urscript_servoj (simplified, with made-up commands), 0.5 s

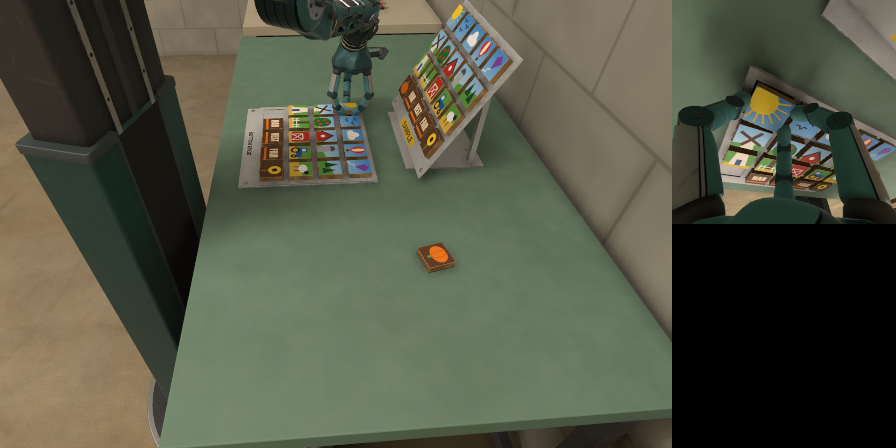R joints -74 25 53 23 -53 139, 172 446 850, -1 -14 -99, 28 -95 13, 41, tips 0 -51 154, 15 9 151, -16 9 152. Torso joints 835. Base. Camera 338 -499 1378, -14 71 -69, 98 21 1
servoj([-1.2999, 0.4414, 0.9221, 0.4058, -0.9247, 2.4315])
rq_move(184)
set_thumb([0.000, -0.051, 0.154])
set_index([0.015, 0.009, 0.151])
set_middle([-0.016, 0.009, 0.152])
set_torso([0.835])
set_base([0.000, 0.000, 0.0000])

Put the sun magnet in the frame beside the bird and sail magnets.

servoj([-1.2975, 0.4473, 0.9066, 0.4090, -0.9180, 2.4243])
rq_move(179)
set_thumb([0.000, -0.057, 0.154])
set_index([0.014, 0.008, 0.152])
set_middle([-0.015, 0.008, 0.152])
